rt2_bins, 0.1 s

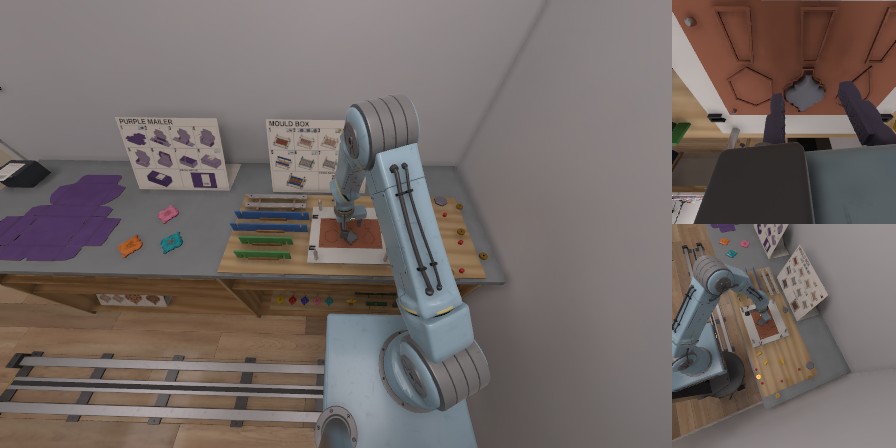R 503 170 66, 1 0 -100, 22 -98 0, 54. Base. Head 1 54. Camera 13 186 742, 59 1 -80, 2 -100 0

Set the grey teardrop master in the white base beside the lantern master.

0 144 129 130 128 128 167 77 128 128 128 128 128
